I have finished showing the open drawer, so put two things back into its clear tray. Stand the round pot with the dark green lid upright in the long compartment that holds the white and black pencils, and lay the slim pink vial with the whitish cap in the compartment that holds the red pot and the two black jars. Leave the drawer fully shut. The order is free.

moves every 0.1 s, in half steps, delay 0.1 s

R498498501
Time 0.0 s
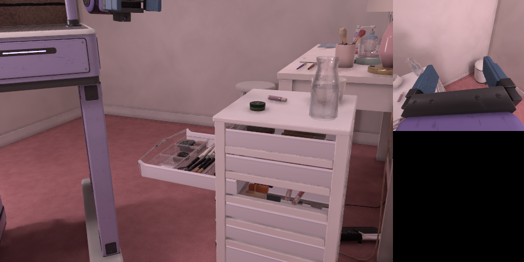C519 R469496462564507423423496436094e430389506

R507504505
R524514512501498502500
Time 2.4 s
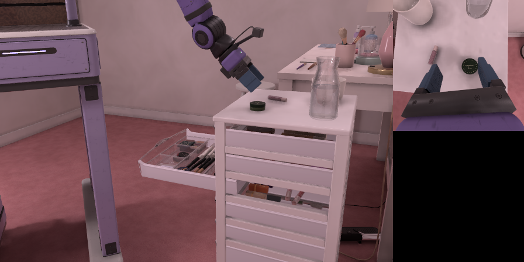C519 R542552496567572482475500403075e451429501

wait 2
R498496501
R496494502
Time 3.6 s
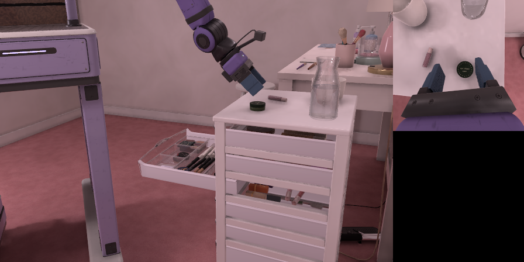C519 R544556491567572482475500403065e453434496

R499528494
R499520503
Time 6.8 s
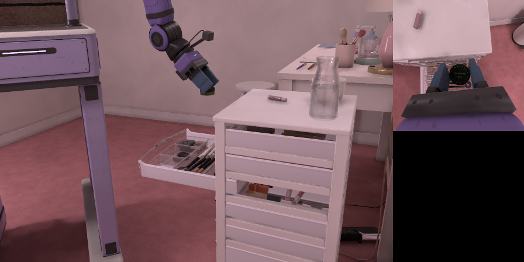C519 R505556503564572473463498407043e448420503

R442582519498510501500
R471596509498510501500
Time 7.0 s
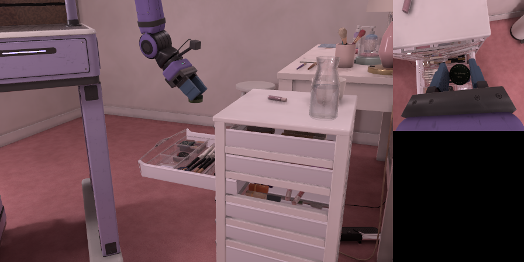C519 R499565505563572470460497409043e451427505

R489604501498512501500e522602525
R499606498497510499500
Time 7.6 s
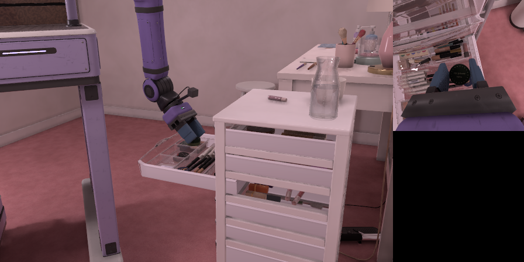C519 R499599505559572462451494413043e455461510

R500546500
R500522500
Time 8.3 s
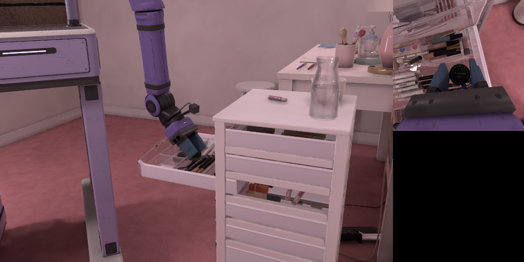C519 R499606504559572463451495413043e455469510

R510534493
R507534492500498500500
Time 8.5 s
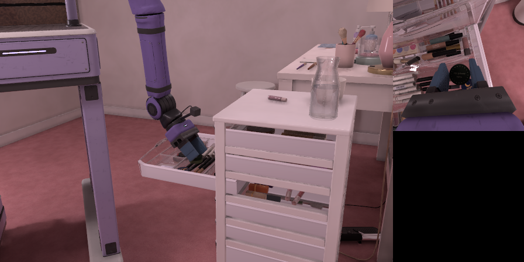C519 R500610504559572462451495413043e454473510

R504530491
R501526493
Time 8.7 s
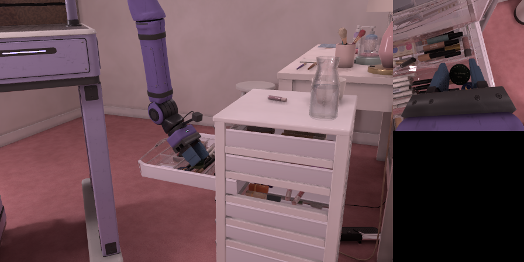C519 R501614502559572463452494413043e454477509

R500522496
R499520498
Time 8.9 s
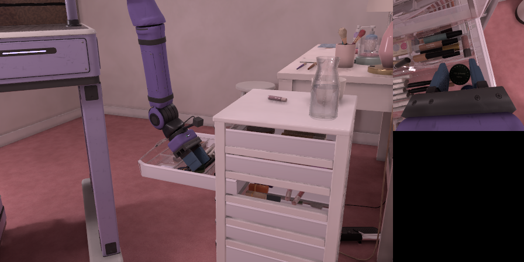C519 R501617502559572463452495413043e454479509

R497516499
R498512501499500498510
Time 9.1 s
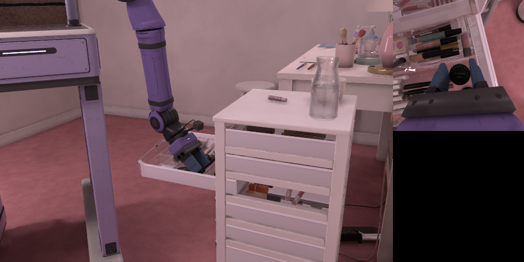C519 R502619501559572463452495413043e453482509

R498506501499500498504
R498502501500500500500
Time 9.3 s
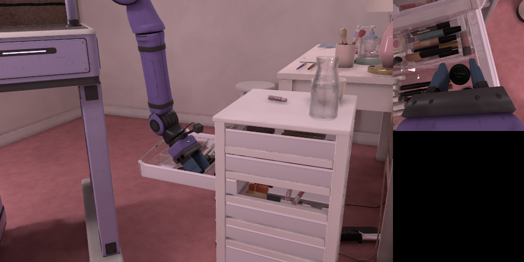C519 R502620502559571463452495413053e453483509

hold
hold
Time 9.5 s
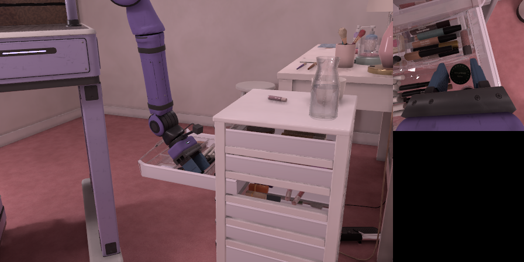C519 R502621502559571463452495413047e453483509

hold
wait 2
R498476501
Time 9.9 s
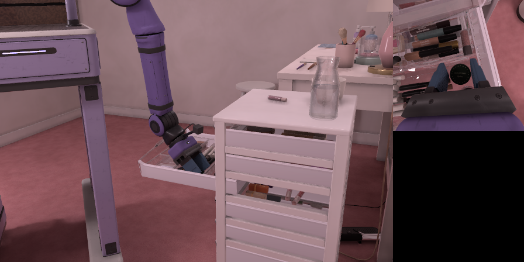C519 R502621502559572463452495413047e453483509

R498454501
R499440503
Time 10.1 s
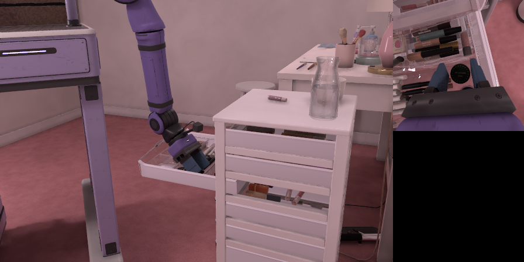C519 R502616502559571463452495413047e454478509

R499434503
R500422504
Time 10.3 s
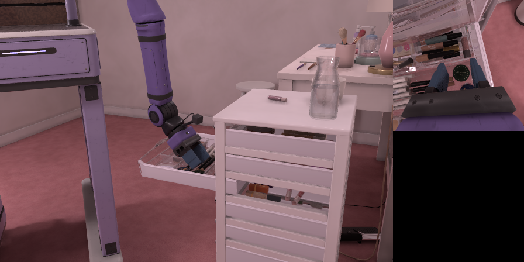C519 R501609502559571463452495413047e455471509

R497414508502500504503
R497406511507500510500
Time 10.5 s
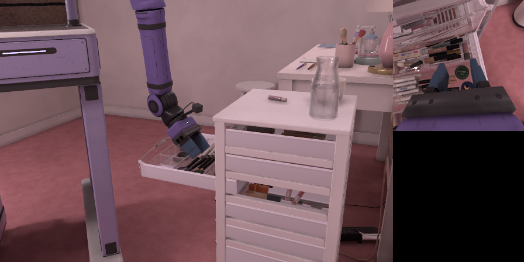C519 R501600503559572463452495413047e455462509

R497400511511502517508
R495400512516500526500
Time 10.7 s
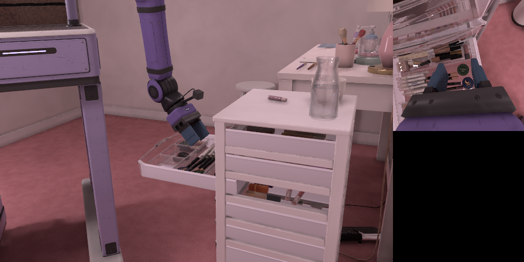C519 R501589504554577466452496413055e455449507

R494402514518498531505
R496400513517492529500
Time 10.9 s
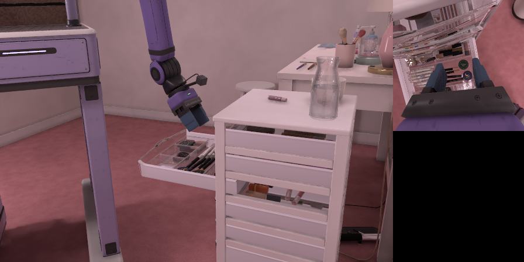C519 R500579505545585472453496412060e453436505

R499400516516486526505
R512406514512482519500e465410545
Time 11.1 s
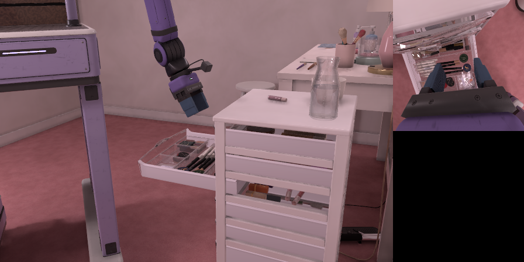C519 R500568506538590479457497410065e449424507

R524418512508478512504e462434578
R541432510504472507500e466462594
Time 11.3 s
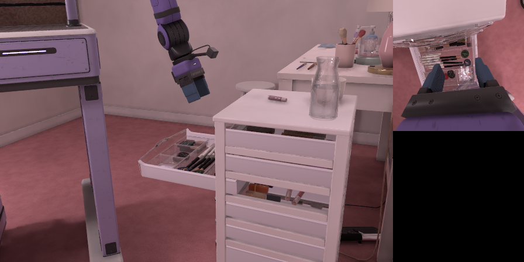C519 R503559508535593485465499406069e446416514

R560444512502466499503e477488577
R568464510502464495500e498500510
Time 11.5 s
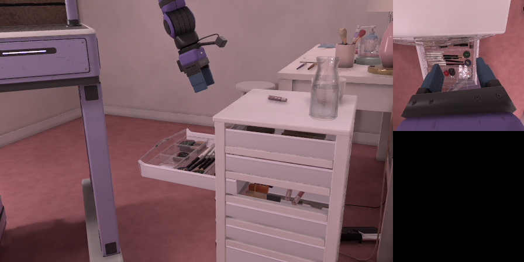C519 R510553509537593491477500403072e443415523

R564482505500464491500
R562492502499464489500
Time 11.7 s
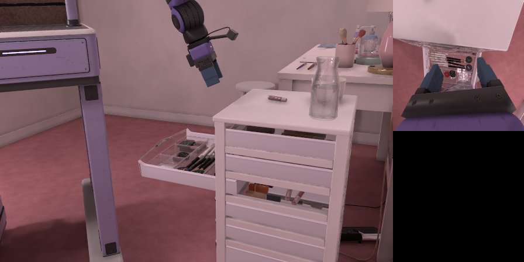C519 R517551509540592496491500400072e445415516

R558494504500466487504
R553498506502466486500
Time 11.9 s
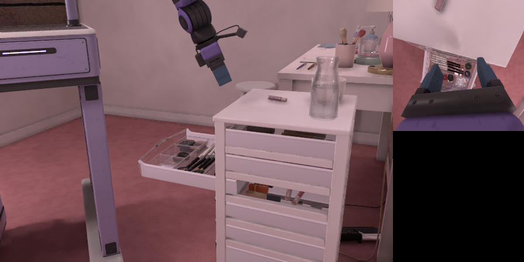C519 R523551510544590502505500400076e447417505

R552496500502466483500
R548496506504466482500
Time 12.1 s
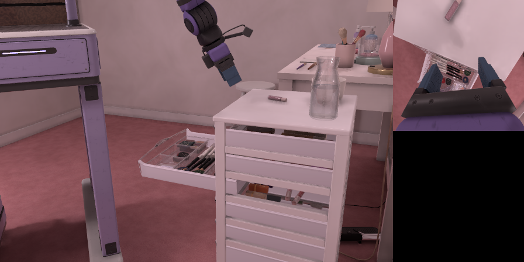C519 R529551510548587508517499402076e449421492

R547494505507466483500
R546494506509466482500
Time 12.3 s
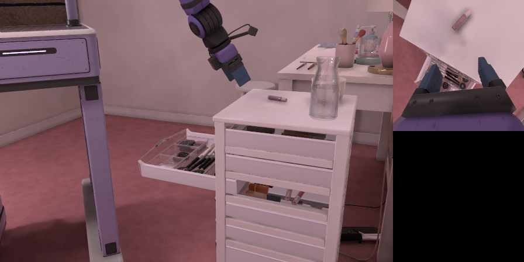C519 R534551511551584516530500405076e450426481

R543494505509468482503
R540494504509468482500
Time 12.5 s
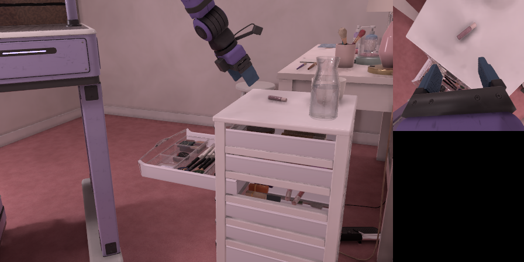C519 R539551511554580525542500409079e450432472

R539494505510468484500
R539496502511468483500
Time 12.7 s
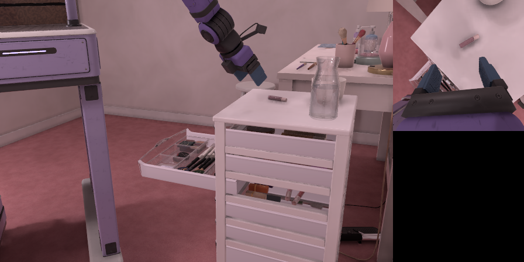C519 R543551511555577534553500415079e449438465

R541496506511468483500e499562464
R545496504512470485500e506554499
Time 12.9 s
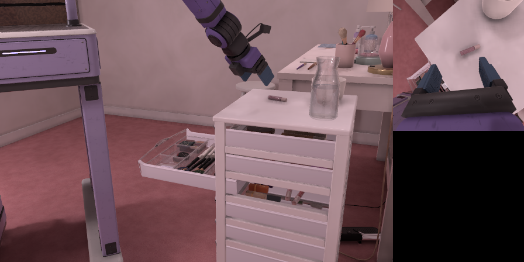C519 R547551512554572543563500422079e450445461

R554494508513470486500e513558520
R553498502509478491500e512560528
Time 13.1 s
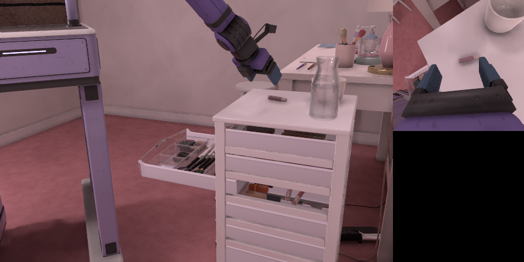C519 R553551513552567553571500430079e451450463

R547500500504488495500
R529498503503494496500
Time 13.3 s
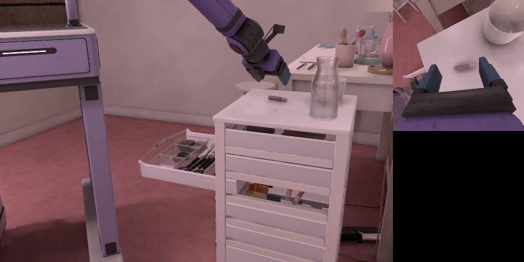C519 R559551512550565557575500434079e452456467

R512498501
hold
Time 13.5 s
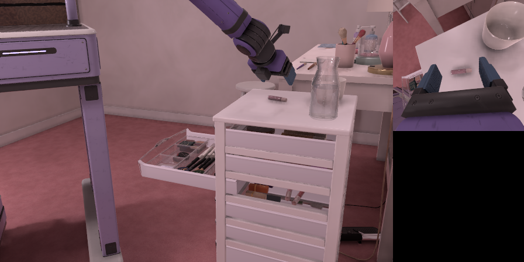C519 R561551512550564558576500435079e453458468

hold
hold
hold
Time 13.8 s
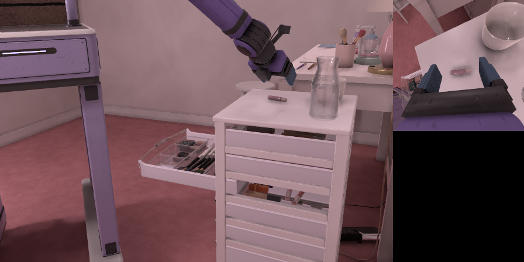C519 R561551513550564558576500435079e453458468

R503514510500502500496
R507532514
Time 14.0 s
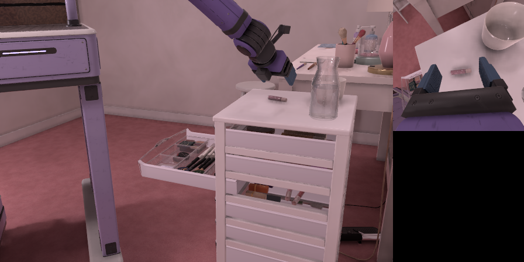C519 R561552513550564558575500434075e453459469

R505546513500502500497
R503546505
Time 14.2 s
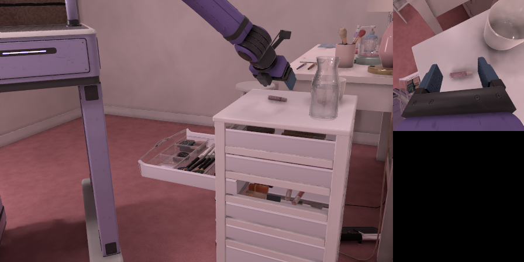C519 R562558514551564557575500434072e453464471

R500536504
R499522503500502500496
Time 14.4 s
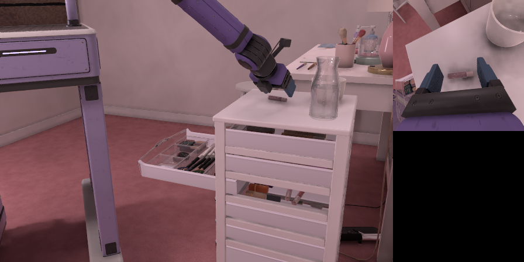C519 R562562515551564557575500434072e453469473

R498510501
R498502501499500498496
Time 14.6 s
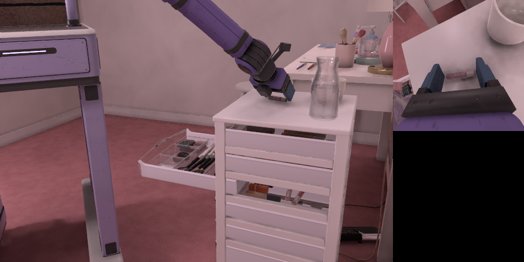C519 R562564515551564557574500433068e453470473

hold
R498498501500500500496
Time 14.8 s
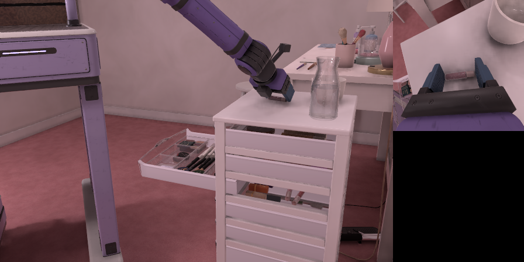C519 R562564515551564557575500433064e453471473

hold
R498496501500500500496
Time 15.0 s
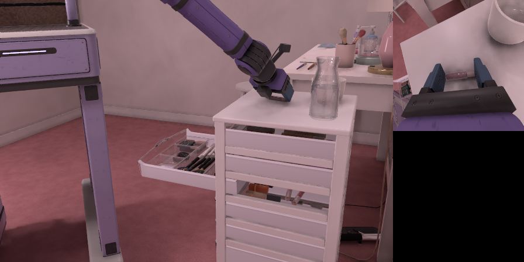C519 R562564515551564557574500433061e453471473

hold
hold
hold
